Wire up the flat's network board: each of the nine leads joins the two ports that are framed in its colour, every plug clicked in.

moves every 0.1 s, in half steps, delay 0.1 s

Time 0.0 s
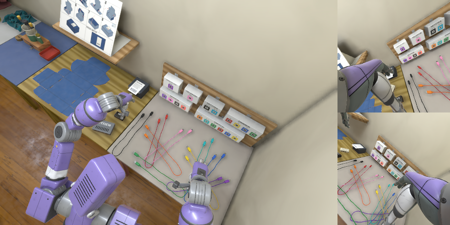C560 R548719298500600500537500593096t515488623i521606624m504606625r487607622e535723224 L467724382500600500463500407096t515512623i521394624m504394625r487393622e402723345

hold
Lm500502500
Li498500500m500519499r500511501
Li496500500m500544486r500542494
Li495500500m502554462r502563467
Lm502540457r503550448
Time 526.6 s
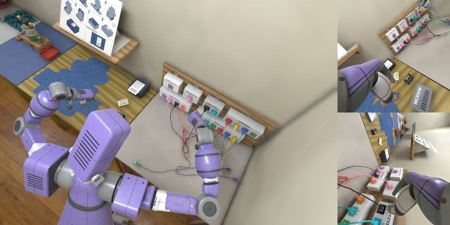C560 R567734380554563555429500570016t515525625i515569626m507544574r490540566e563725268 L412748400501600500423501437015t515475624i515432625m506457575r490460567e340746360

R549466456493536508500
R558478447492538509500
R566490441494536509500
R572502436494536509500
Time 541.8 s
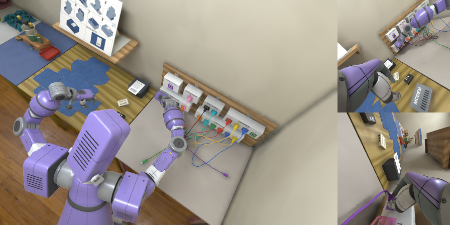C560 R518790449532576557415496553003t517534624i516558626m507545562r490543555e533743339 L411748399501600500423501437015t515475624i515432625m506457575r490460567e340746360

hold
hold
R513498508
hold
hold
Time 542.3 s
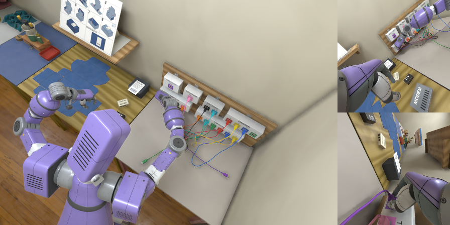C560 R518790450531576557415496553003t517534624i516558626m507545562r490543555e533743339 L411748399501600500423501437015t515475624i515432625m506457575r490460567e340746360

R514498509t501534484i506465481
hold
R514498509
hold
R511498504
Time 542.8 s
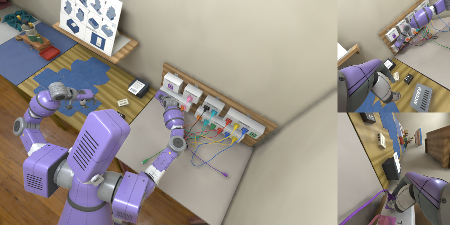C560 R518790450531576557415496553003t517534624i517558626m507545562r490543555e533743340 L411748399501600500423501437015t515475624i515432625m506457575r490460567e340746360

R506498501t500526489i504472487
R506498501t500509498i501490497
Rt500499500i500501500
Ri500501500
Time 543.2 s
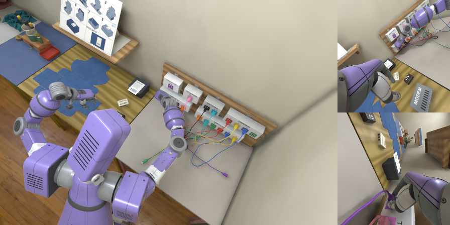C560 R518790450532575557415496553005t517533625i517560627m507545562r490543555e534743339 L412748400501600500423501437015t515475624i515432625m506457575r490460567e340746360

R506500501t500498500i500501500
Rt500497500i500500499
Rt500495500i500505499m500500502r500499502
Rt499492500i499509498r500499505
